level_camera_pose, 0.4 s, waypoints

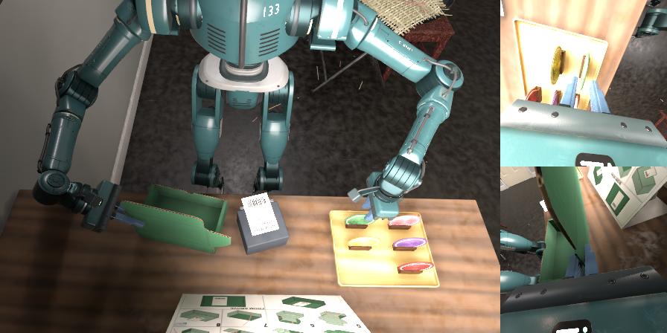R -237 792 306, 80 59 -12, -15 1 -99, 7. L 358 822 353, 0 100 -1, 1 1 100, 24. Base. Camera 939, 4 86 51, 100 -5 0
R441698326580559488485501401007 L590706338500600499501501600024 B500500500

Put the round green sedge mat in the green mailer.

R441698326580559488485501401000 L589713338501600500501500600000
